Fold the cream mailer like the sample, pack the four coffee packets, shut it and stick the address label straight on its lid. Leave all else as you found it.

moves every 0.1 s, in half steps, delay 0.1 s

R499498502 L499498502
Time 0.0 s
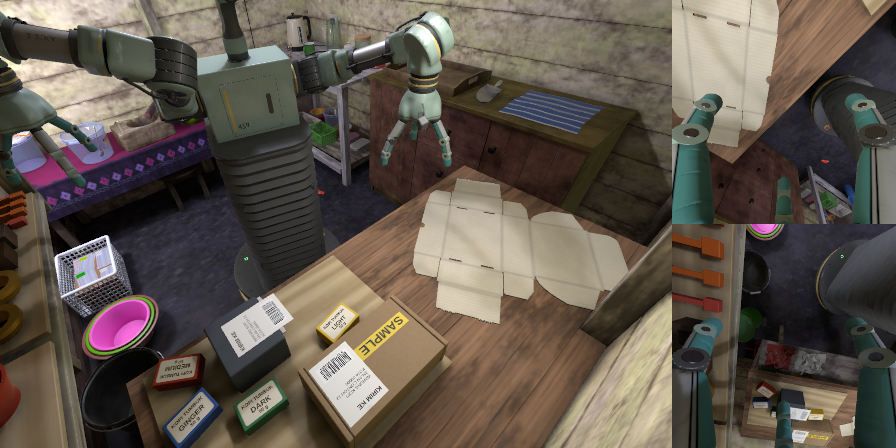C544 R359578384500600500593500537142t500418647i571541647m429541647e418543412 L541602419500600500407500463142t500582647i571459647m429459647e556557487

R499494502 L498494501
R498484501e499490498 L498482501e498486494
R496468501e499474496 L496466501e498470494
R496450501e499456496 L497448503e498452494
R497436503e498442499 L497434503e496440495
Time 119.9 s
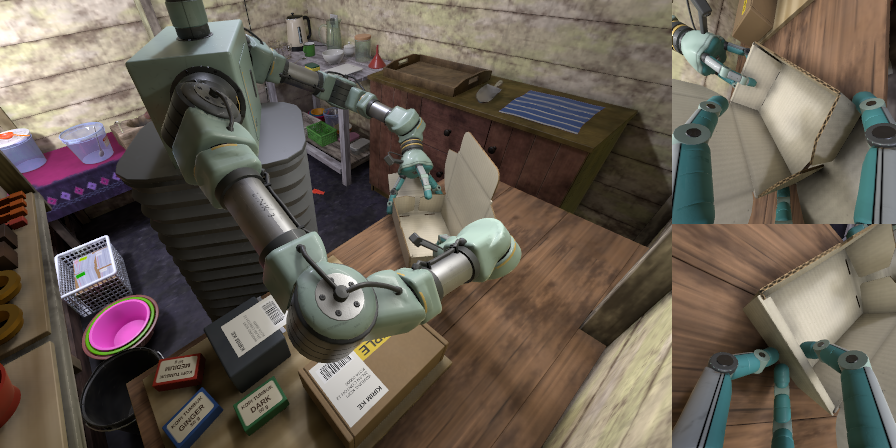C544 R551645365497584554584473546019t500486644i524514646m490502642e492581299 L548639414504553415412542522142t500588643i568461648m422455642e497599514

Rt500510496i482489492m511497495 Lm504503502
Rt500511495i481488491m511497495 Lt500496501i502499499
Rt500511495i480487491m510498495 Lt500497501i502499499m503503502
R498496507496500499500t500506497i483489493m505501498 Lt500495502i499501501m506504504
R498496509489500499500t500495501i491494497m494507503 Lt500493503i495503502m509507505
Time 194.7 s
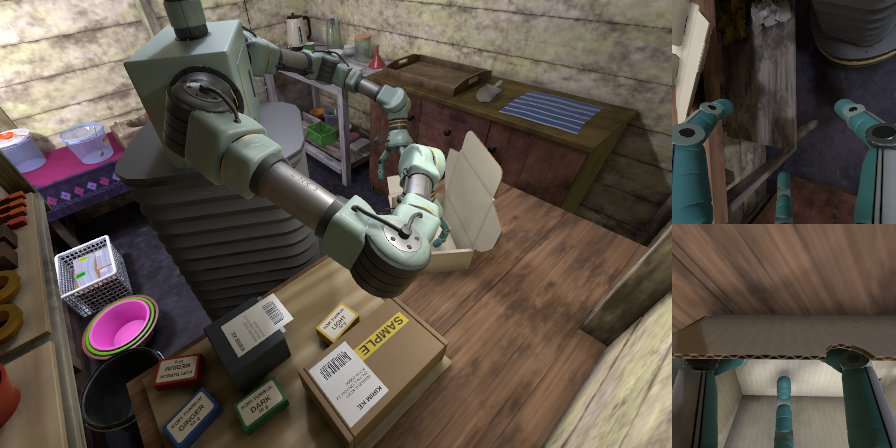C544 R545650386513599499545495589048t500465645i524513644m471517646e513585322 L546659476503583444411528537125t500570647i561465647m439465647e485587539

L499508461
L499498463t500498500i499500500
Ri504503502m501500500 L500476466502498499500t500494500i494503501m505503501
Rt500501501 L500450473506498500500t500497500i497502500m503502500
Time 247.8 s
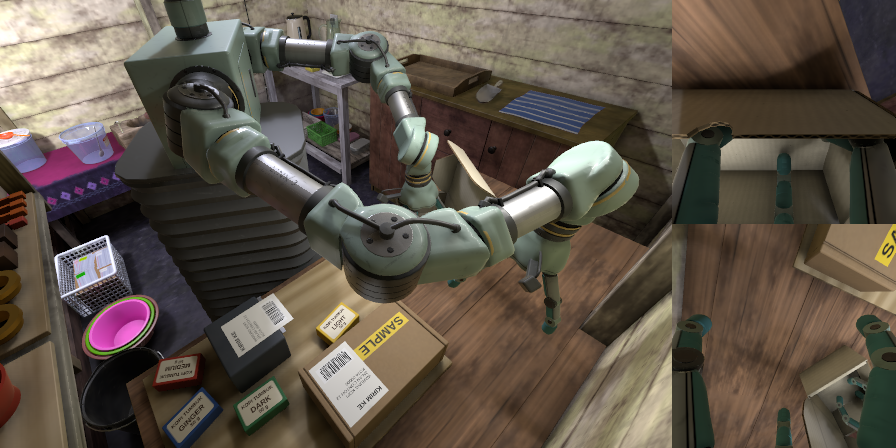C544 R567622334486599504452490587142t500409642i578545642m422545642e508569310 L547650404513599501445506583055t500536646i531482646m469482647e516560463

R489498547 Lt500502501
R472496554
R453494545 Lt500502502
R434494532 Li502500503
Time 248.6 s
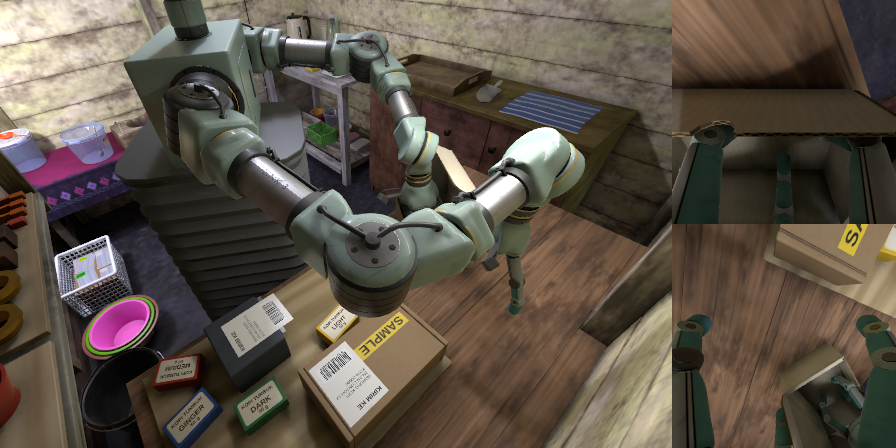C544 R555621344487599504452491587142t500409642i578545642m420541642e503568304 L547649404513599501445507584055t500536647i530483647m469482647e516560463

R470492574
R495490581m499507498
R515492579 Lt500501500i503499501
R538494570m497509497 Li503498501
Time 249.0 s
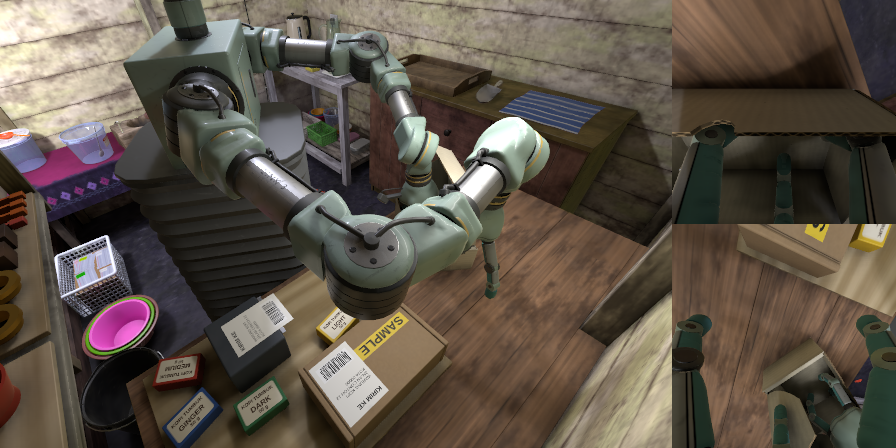C544 R550621354486599503453491588142t500409642i578545642m424539644e506568308 L547649404513599501445507584055t500536647i530483647m469482647e516560463

R550498556m497510496
R556502542m495509496 Li504499502
R553504530 Li504499502
R539502518m494504496
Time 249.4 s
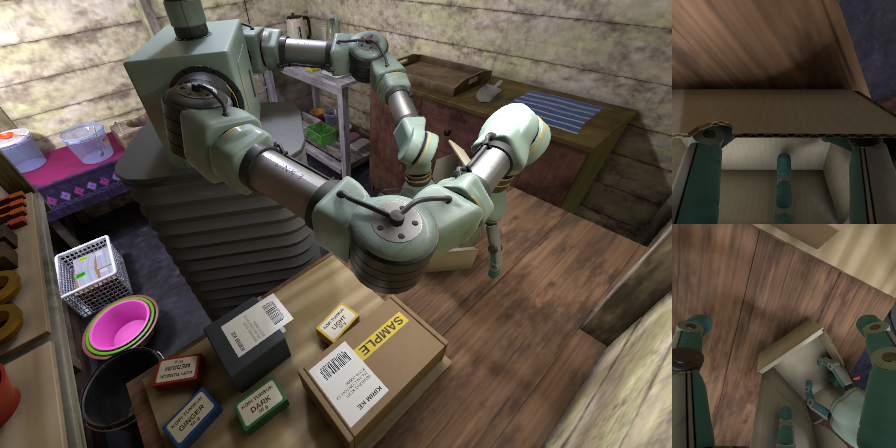C544 R557621363486599504452490587142t500409642i578545642m425549642e513568316 L547650404513599501445507583055t500536646i531482646m469482647e516560463

R522500510m495503497
hold
Rm492499497 Lt500502501
R502498501m491498497
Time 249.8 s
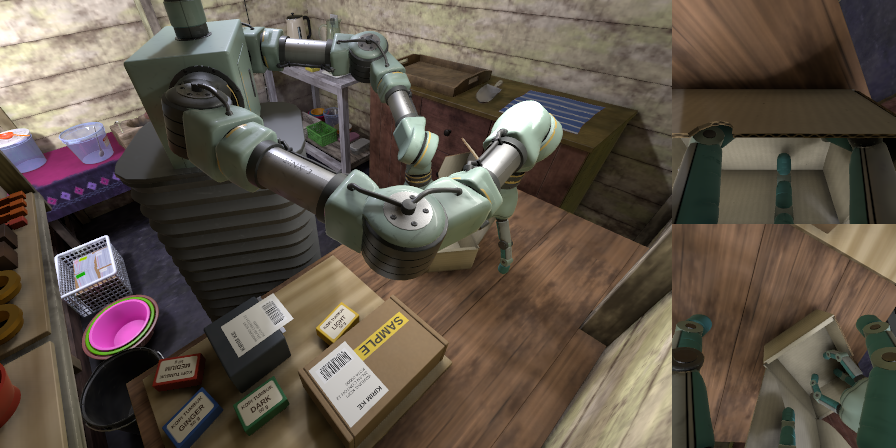C544 R561621364486599504451490587142t500409642i578545642m426551642e515569318 L547650404513599501445507583055t500536646i531482646m469482647e516560463

Rm491497496
Rm492499496 Li505498502
R502498501m492499496
Rm492498497
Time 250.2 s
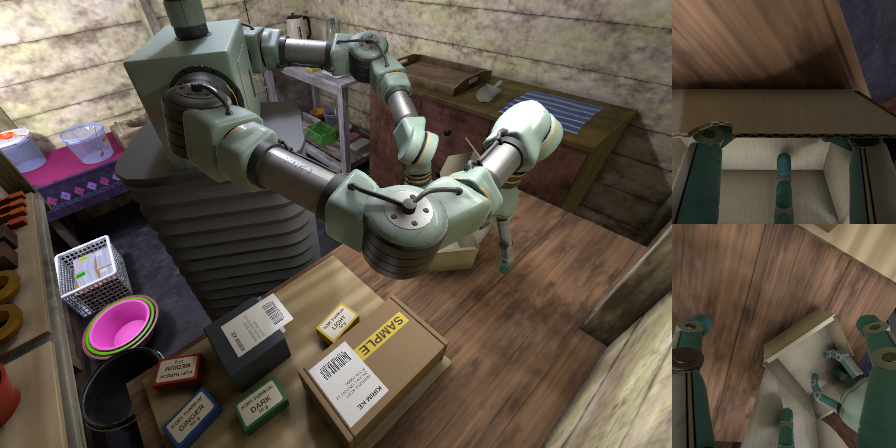C544 R561621365486599504451490586142t500409642i578545642m424549641e515569318 L547650404513599501445507583055t500536646i531482646m469482647e516560463

hold
R502498499m491497497
R497498497m491497497
R471494486m491497497 Lt500503502
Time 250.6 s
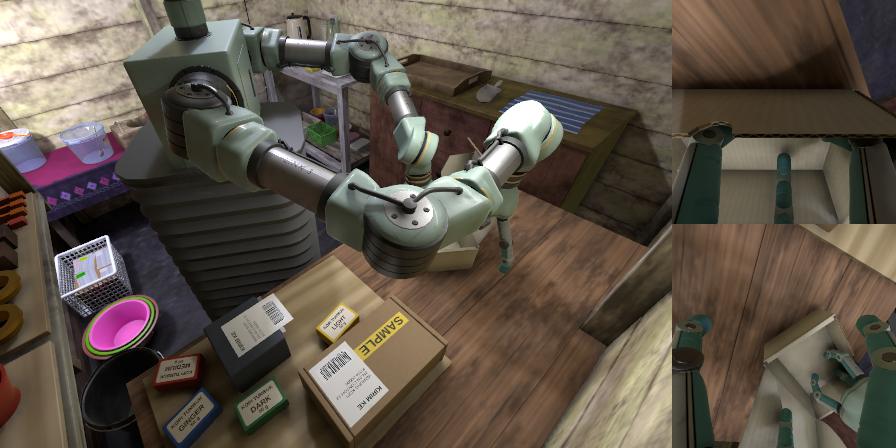C544 R561621365486599504451490586142t500409642i578545642m422547641e515569319 L547650404513599501445507583055t500536646i531482646m469482647e516560463

R441492470m492497497
R429492442m494497498 Li506498502
R432494420m497498499
R458498402m500498500
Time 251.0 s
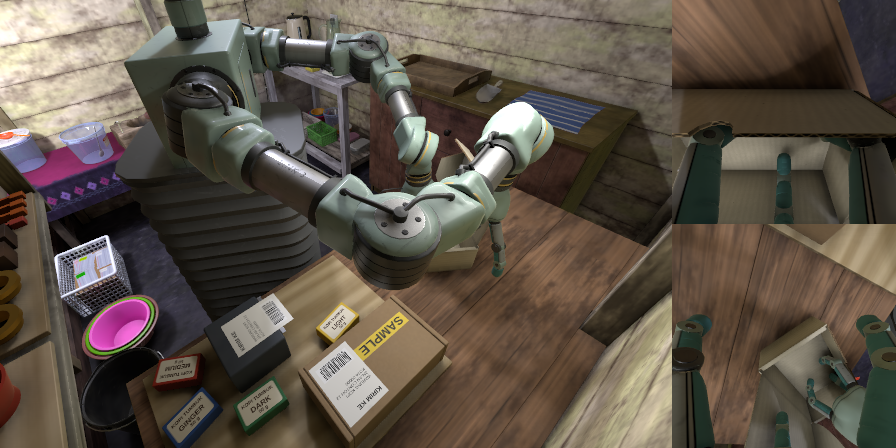C544 R554621360486599504451490587142t500409642i578545642m416544639e508568309 L547650404513599501445506583055t500535647i531482646m469482647e516560463

R483500401m501498501
R499500425m505501502
Rm506502502
hold
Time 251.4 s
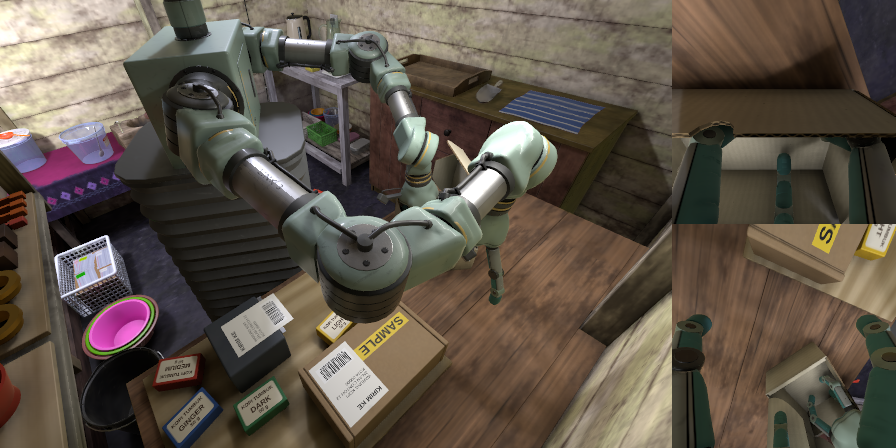C544 R551621345486599504452490587142t500409642i578545642m418544640e501567303 L547650404513599501445506583055t500536647i531482646m469482647e516560463

R499498496 Lt500504501
hold
Li507498502
Lt500504501
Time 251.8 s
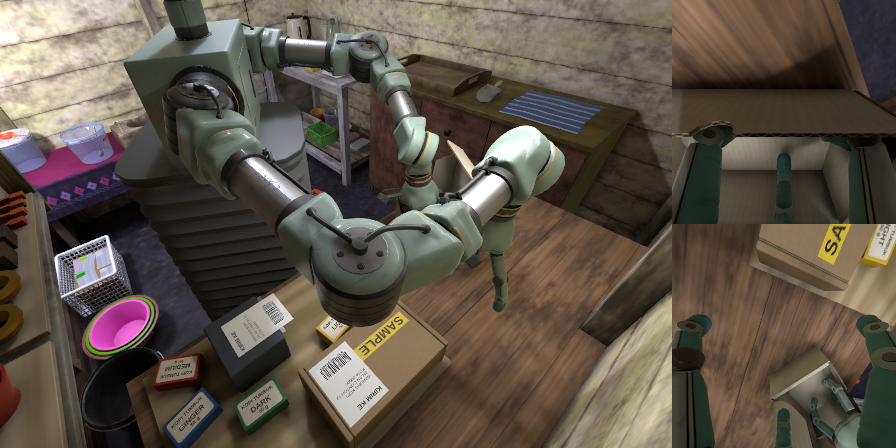C544 R551621344486599504452490587142t500409642i578545642m421545641e501567302 L547650404513599501445506583055t500536647i531482646m469482647e516560463

R497498484500502500500t500502501i498499501m501500501 L495498504t500505501i508497502m499499500
R492498452500504500500t500509503i489493505m510494505 L491462505
R489496436499514498500t500505503i496498503m504498503 L485426506t500507501i510496502m498499500
R491496442499528496500m503499502 L479394508t500504500m498499500
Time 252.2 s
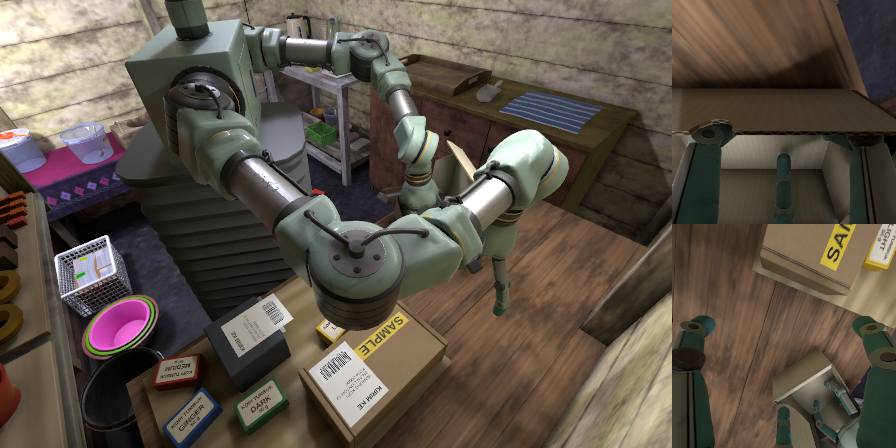C544 R551621339486599504453490588142t500415644i572542645m427542645e498567300 L547647405513599501445507583064t500541648i537480648m468481647e516557464

R496492464498542494500t500500501i500500502m501500502 L466386518500496500500t500499499i498500499
R504494484498550492500t500502501 L451396533503486503500t500497499i495502498
R510494497498552492500t500504502i496497502m504497502 L439410556504476507500
R513496502498554492500t500504502i493496503m506496503 L428424575507468508500i497501499
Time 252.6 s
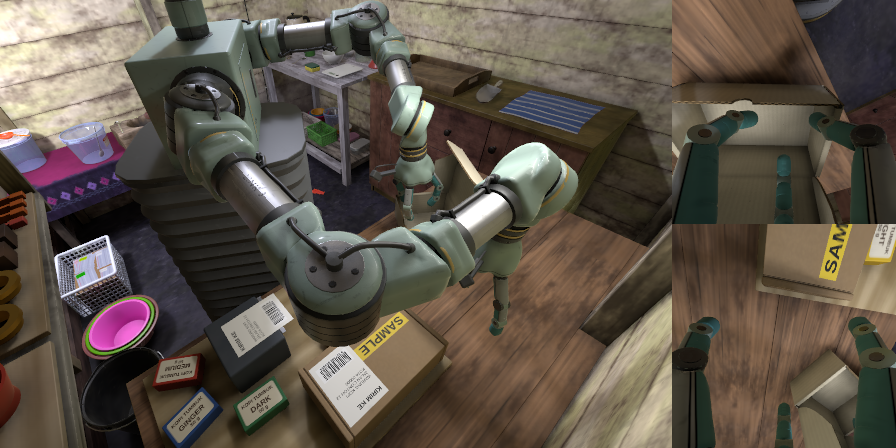C544 R551621334491599506475492597142t500417646i572542646m428542646e494565297 L540630408513599502441506580063t500539647i535480647m467481647e516542469

R514496504498554492500t500510504i484491505m515491505 L428434594509462510500t500498499i497501499m503502499
R511496503496554493500t500504500i497499500m503499500 L434440609509460510500t500499500i498500500m500501500
R509496503496554493500t500502499i500500498m500500498 L450442619509458510500
R509494503496554493500t500500498i503502497m497502497 L466444631509458510500m499499500
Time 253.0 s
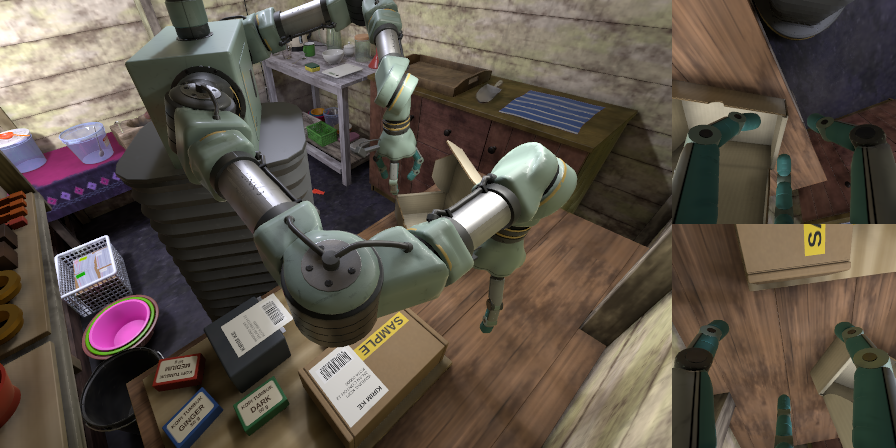C544 R554621334496600506504494600134t500423647i564537648m436537648e494565296 L530620424507599509426499567060t500538646i533481646m467482647e513528480

R511496503498552492500t500502499i500500498m500500498 L478446638509460510500t500499500
R512496505498552492500t500504500i499499500m501499500 L485448640510460512500i500501500
R511496503498552492500t500509502i489493503m511493503 L488448641510460512500
R511494503498554492500t500503500i498499500m503499500 L487448639508460512500
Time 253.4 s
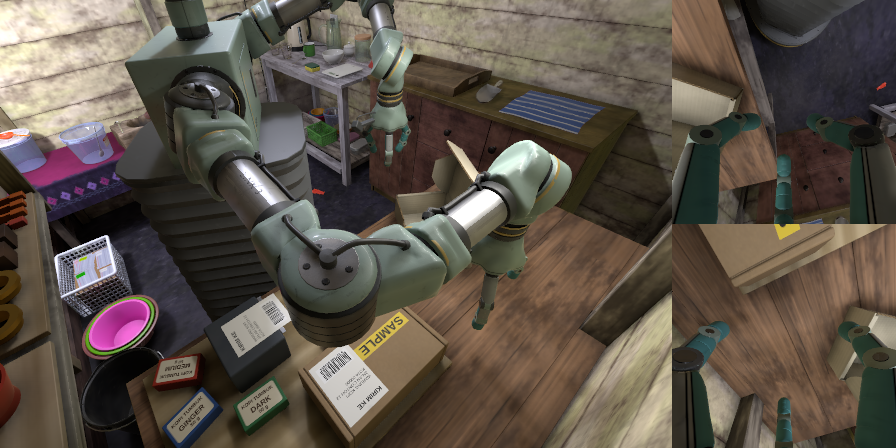C544 R556620335502600505532494595129t500428647i562536648m437536647e493564296 L527612445499599514413492549060t500538646i533481646m467481646e508519496

R511494503498554492500t500503499i498499499m502499499 L488446641509460510500t500498500i497501500m503502500
R511494503498554492500t500500499i501501498m500500498 L486446642509460510500t500494499i492504499m507504499
R511496503496554493500t500502500i499499499m502499499 L488448641509458510500t500498500i497501500m502501500e447476595
R511496503496554493500t500503500i497498500m503498500 L488448641509458510500t500502500i501499500m499499500e447494601
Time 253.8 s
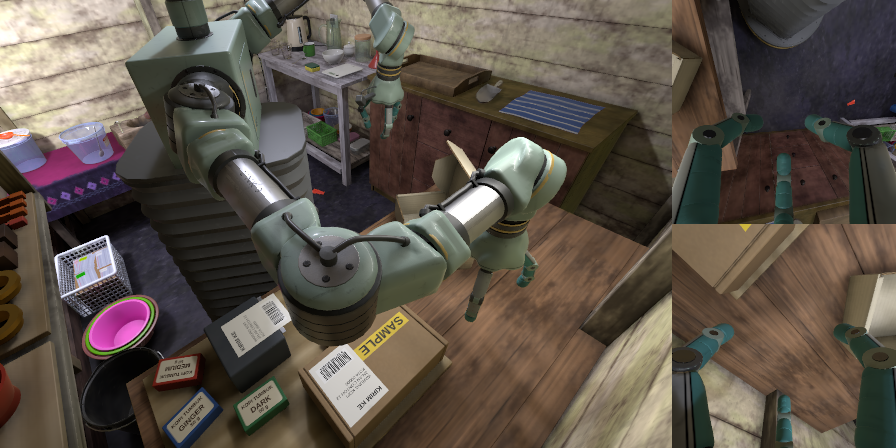C544 R558620335507600503558494581121t500431647i560535647m441534647e494563296 L525604467490598517405486528050t500534646i528484646m471483646e500512511

R512496505496554493500t500505500i496498500m504498500 L488448641509460510500t500503501m497499501e447504601
R512496505498552492500i496498500m504498500 L488448643509460510500e444512600
R512496505498552492500t500503500i497498500m504498500 L488448641509460510500m499500500e444516594
R511496503498552492500t500502500i496498500m504498500 L488448641509460510500e444518585
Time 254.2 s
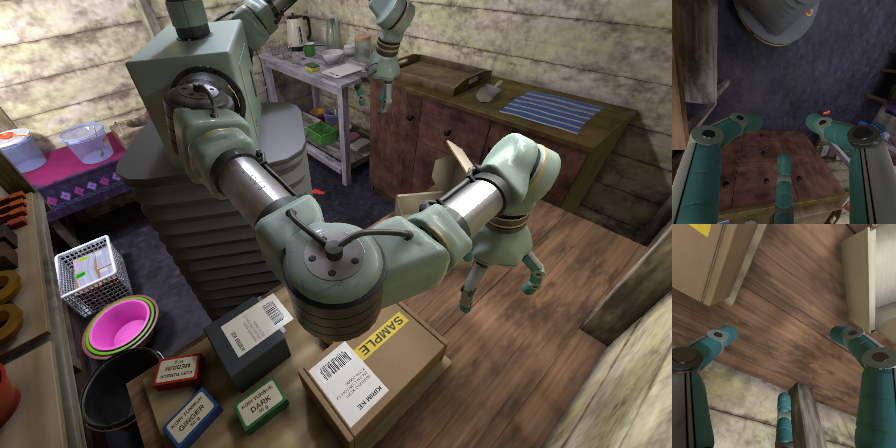C544 R560620335511599498579492561112t500435647i555532647m445532647e495563297 L523596489481597518402480506057t500537647i531482646m468482647e490513528

R511496503498554492500t500502500i496498500m504497500 L489456618509466508500
R511496503498554492500t500503500i496498500m504498500 L492470578506478507500
R511496503496554493500t500503500i496498500m504497500 L494486537
R511496503496554493500t500504500i496498500m504498500
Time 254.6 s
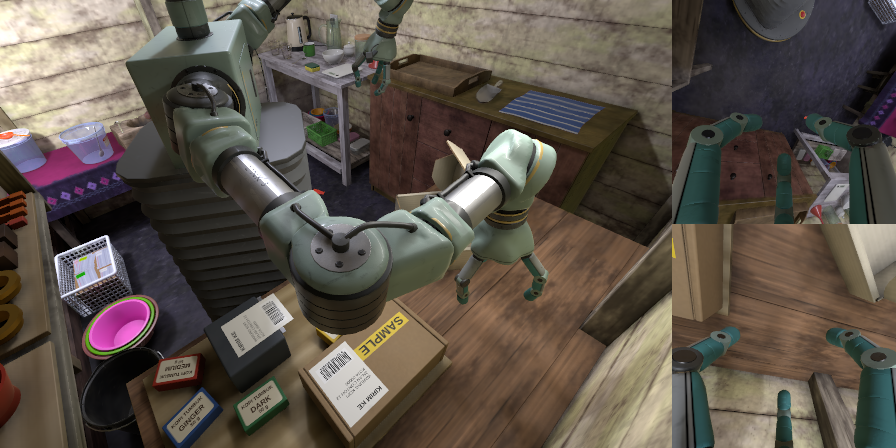C544 R563620335514599493593490536103t500438647i551530647m450529647e497562298 L521591504474595517403476491057t500537647i531482646m468482646e483513536

R513496502496554493500t500509500i496497500m504497500
R513496502498554492500t500504500i496497500m503498500
R512494505497554490500t500508500i496497500m504498500
R512496505498552492500t500501500i496498500m504498500
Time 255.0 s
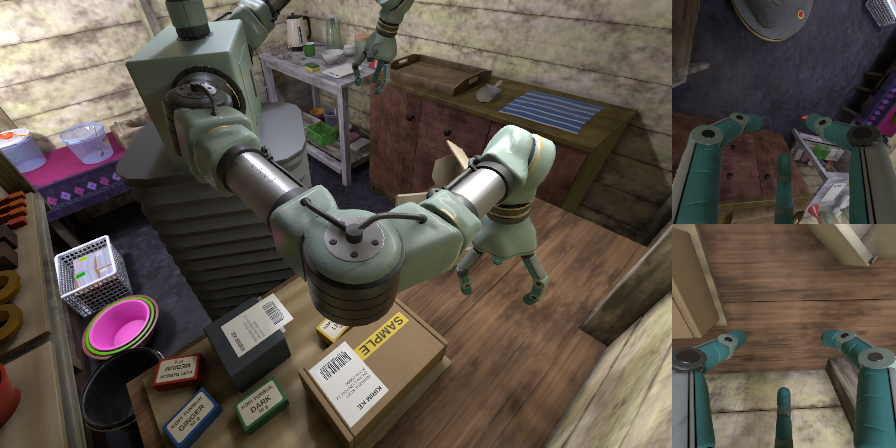C544 R565620335514598488599486508092t500445647i547527647m454527647e500562300 L522591504474595518404475490057t500537647i531482646m468482646e483513536

R509496503498544492500t500502500i497498500
Rt500501500
R501496502499514498500i496498500m504498500
Rt500508500i489494499m511493499
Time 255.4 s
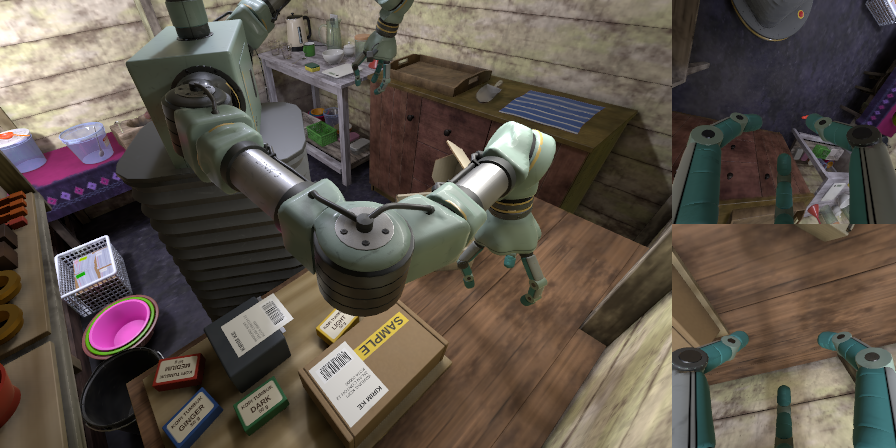C544 R567620335515598484598483489085t500448647i543525647m457525647e501561302 L522591505474595518404476490057t500537647i531482646m468482646e483513536

Rt500502500i500500499m499500500
Ri503502500m497502500
hold
B500501499
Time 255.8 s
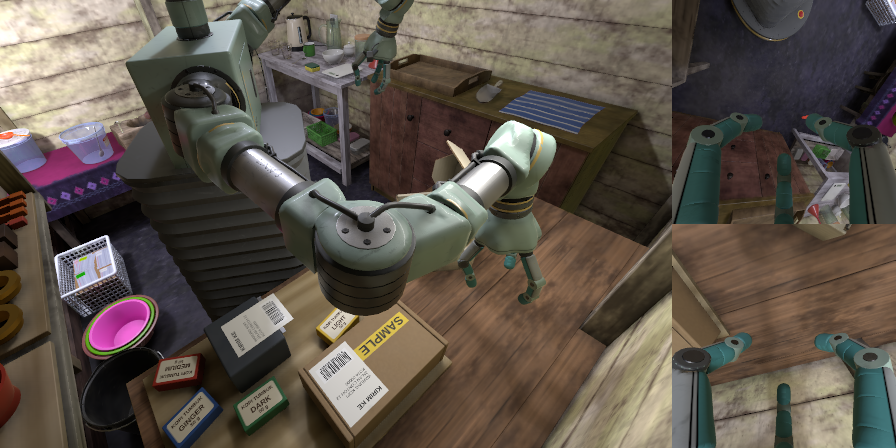C544 R566619336514598484598484489082t500450647i543525646m458524647e502561302 L521591504474595518404476490057t500537647i531482646m468482646e483513536

B501503493
B502507484
B503512473
R499496502 B504517463
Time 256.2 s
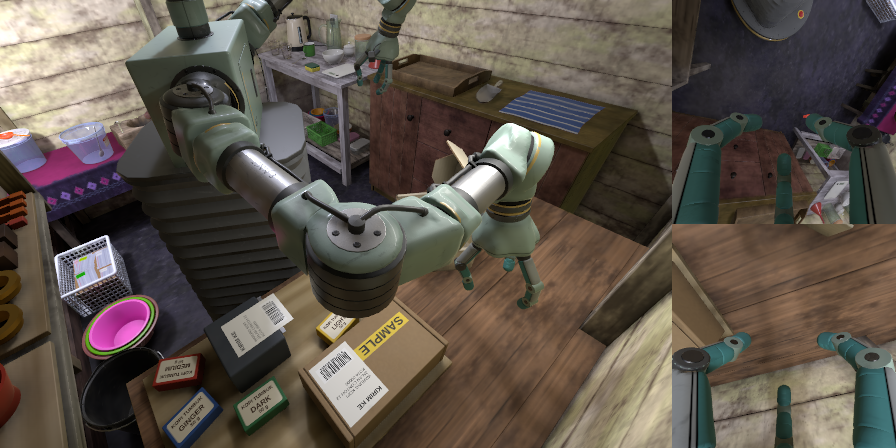C544 R563620332514598483598484485084t500450647i543525647m457525646e497561302 L525590503475595519403476494057t500537647i531482646m468482646e488513536

B506521453
B507524445
B508527437
B509530430
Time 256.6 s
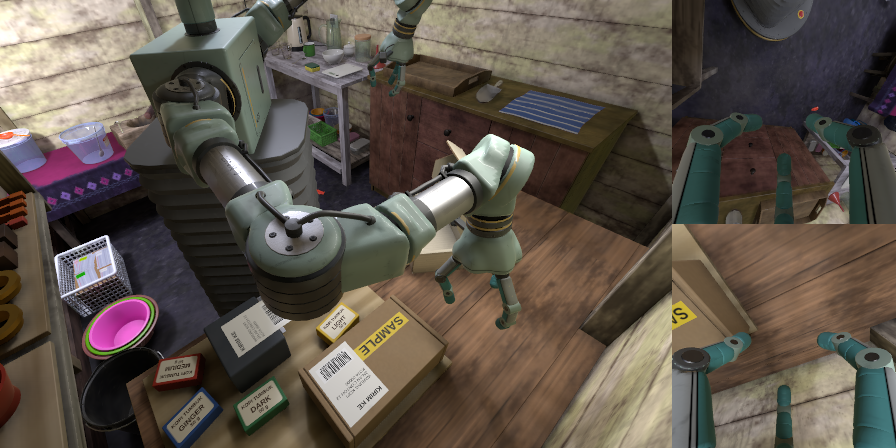C544 R550619323511598481594484471084t500450647i543525647m457525646e481561302 L537591497478595522403476508057t500537647i531482646m468482646e505513535

B510533423
B511536419
B512538415
B512539412
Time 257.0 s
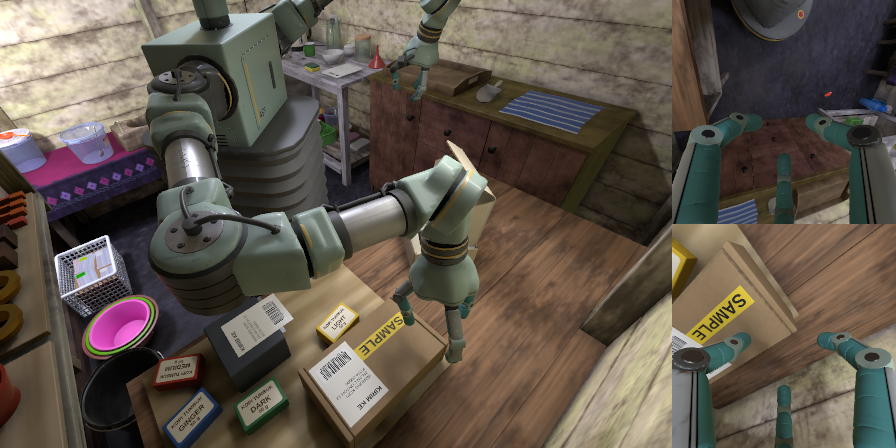C544 R528619312507598480586484451084t500450647i543525647m457525646e456561306 L553590485483595527407476529057t500537647i531482646m468482646e530513529

B512539410
B513539410
B513538412
B512537414
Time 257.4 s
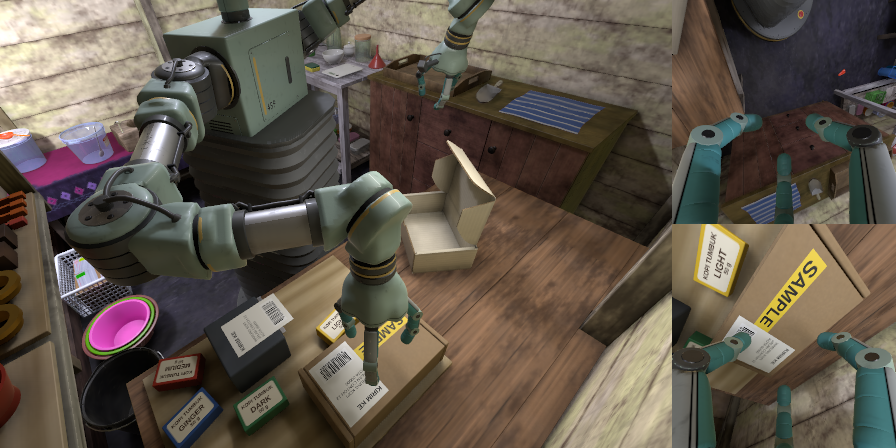C544 R501619305502598478571484432084t500450647i543525647m457525646e430561318 L568591467490595530417476551057t500537647i531482646m468482646e556513515

B511536417
B511534422
B510532428
B508529435
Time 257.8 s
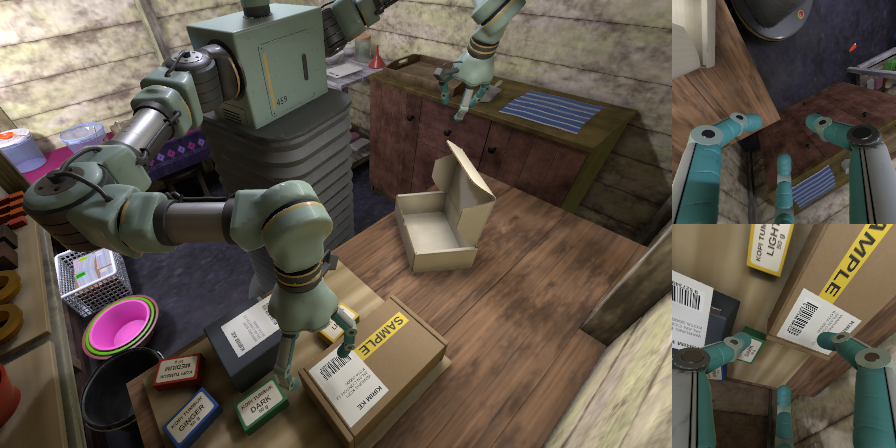C544 R477619305497598479555484418084t500450647i543525647m457525646e409561333 L577591449497595531430476567057t500537647i531482646m468482646e576513498

B507526442
B506521450
B505517459
B504513469
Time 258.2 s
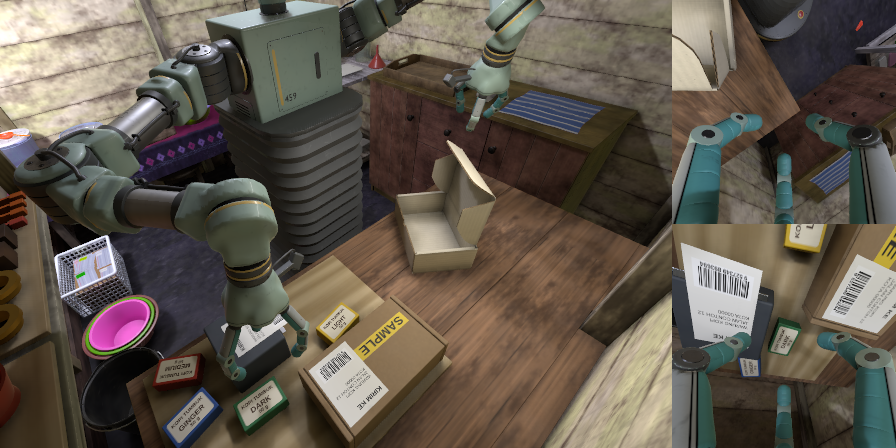C544 R461619308494598479543484411084t500450647i543525647m457525646e398561345 L580591436501595531441475577057t500537647i531482646m468482646e586513485

B503509480
B501505491
hold
hold
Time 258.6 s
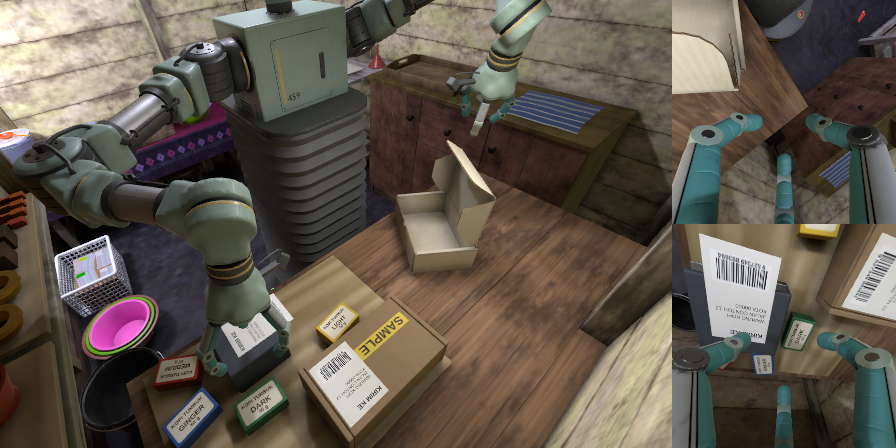C544 R457619309493598479539484409084t500450647i543525647m457525646e396561349 L581591432503595532443475579057t500537647i531482646m468482646e589513481

hold
hold
hold
hold
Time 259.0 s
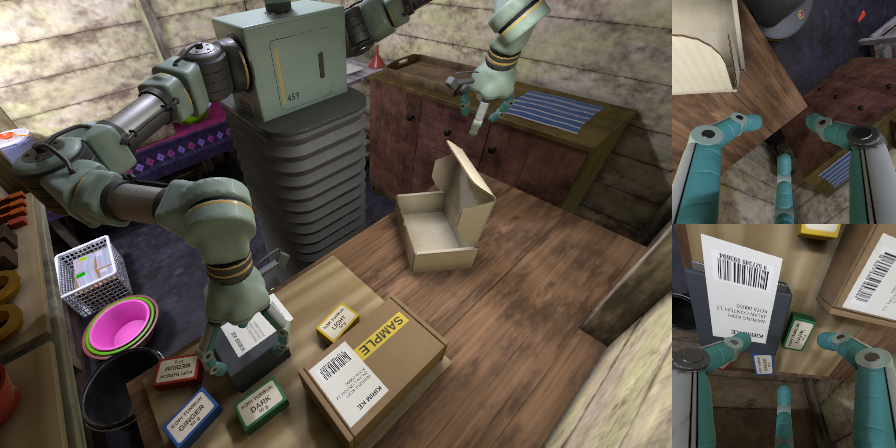C544 R457619309493598479539484410084t500450647i543525647m457525646e396561349 L581591433503595531443476579057t500537647i531482646m468482646e589513481

hold
hold
R465502481t500501500i499499500 L503510510500502500500
R431506458500502500500 L508526514498504501500
R398512438t500504500i495497500m505497500 L517548516
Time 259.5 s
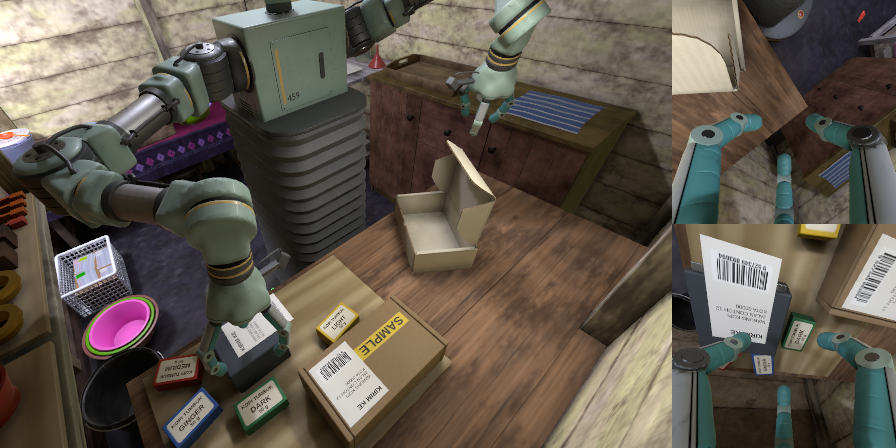C544 R455620308493598479540484410083t500450647i543525647m457525646e394561350 L581591433503595531444476579057t500537647i531482646m468482646e590514482

R388512431t500502500i498499500m502499500 L524562512
R385512430498502501500t500505499i494496499m507496499 L521552508
R393512434498502501500t500500499i501500500m499500500
R421508452t500499500i501501500
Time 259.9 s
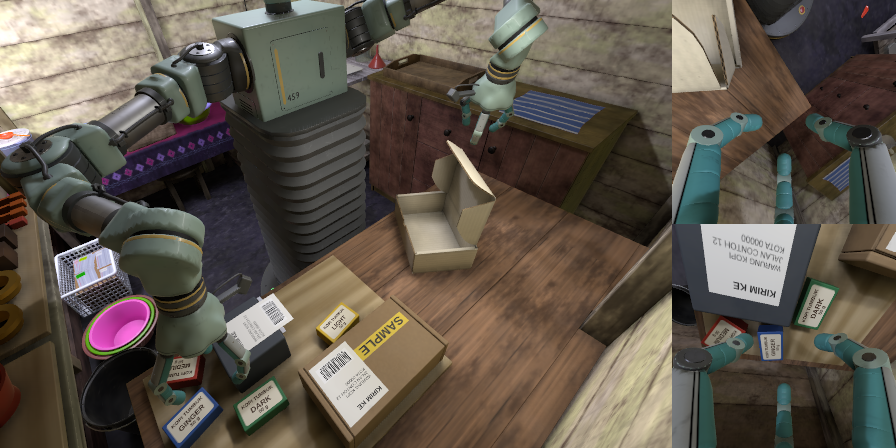C544 R438622297493598480538484409074t500454646i539522646m461522646e386562353 L584600434503595531445476580057t500537647i531482646m468482646e593520482

R453502474 L501500504499500498500
Ri501501500m499501500
hold
hold
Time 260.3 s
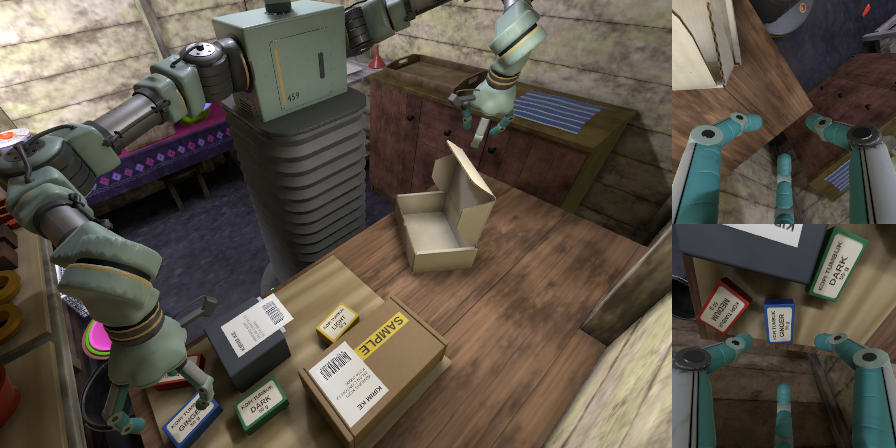C544 R430623292493598479538484409078t500452647i541524646m459523646e384562354 L584601434504595531445476580057t500537647i531482646m468482646e593520483

hold
L501498502
R501500502
R498516499
R494536495t500501500i499499500m501499500
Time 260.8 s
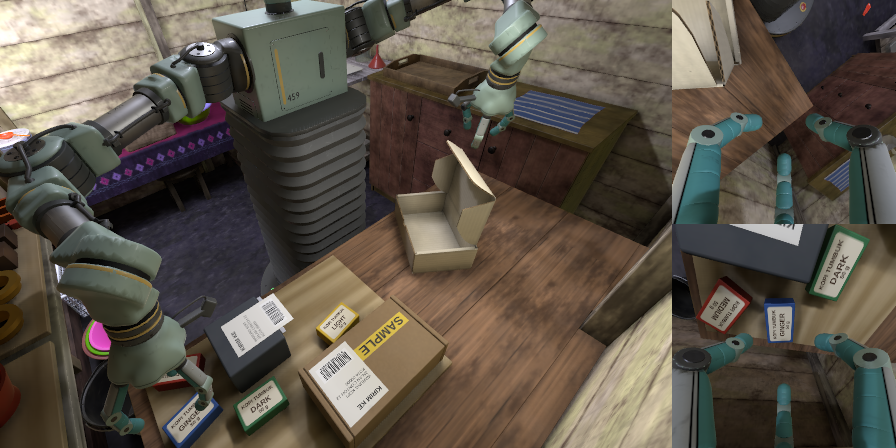C544 R430624292493598479538484409078t500452647i541524646m459524646e384563354 L585601434504595531445476580057t500537647i531482646m468482646e593520482

R491554490
R488560489
R488562489
R488558489
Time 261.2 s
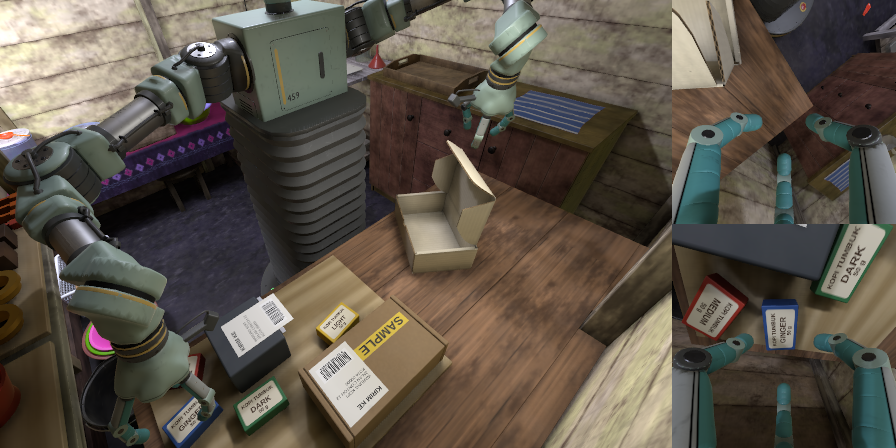C544 R429633290492598480538484409077t500453647i540523646m460523646e385566353 L585601434504595531445476580057t500537647i531482646m468482646e593520482

R492542494
R495522497
hold
hold
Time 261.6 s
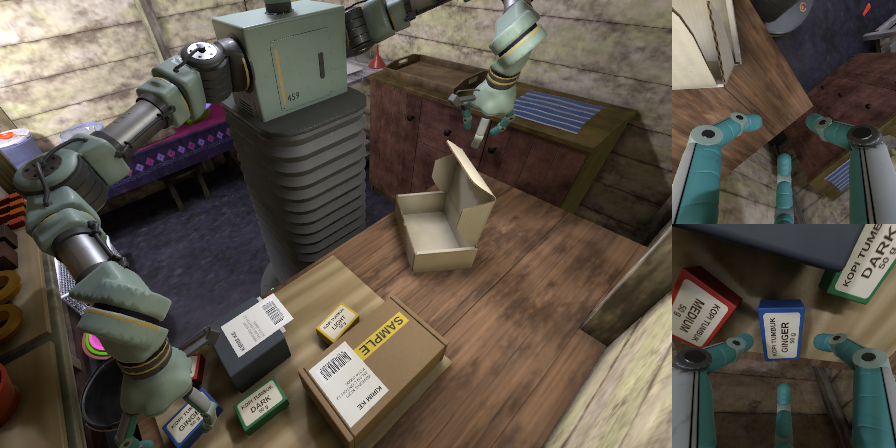C544 R428639288493598479538484409077t500453647i540523646m460523646e386569353 L585601434504595531445476580057t500537647i531482646m468482646e593520482

hold
hold
R501514504t500501500i499500500m501500500
R501530504t500504500i494497500m506497500
R501546504t500503500i498499500m502499500
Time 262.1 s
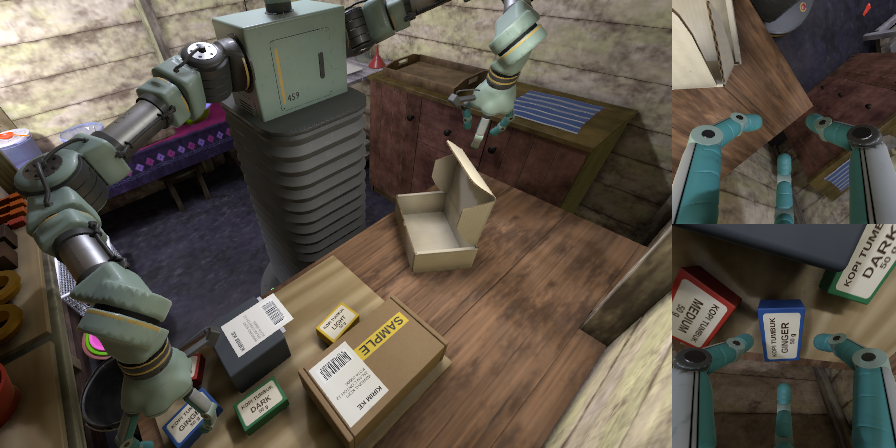C544 R428641288493598479538484409074t500454647i539522647m461523647e387569353 L585601434504595531445476580057t500537647i531482646m468482646e593520482

R501548504t500504500i496497500m504497500
R501536504t500501500i501501500m499501500
Rt500499500
Rt500499500i502501500m498501500
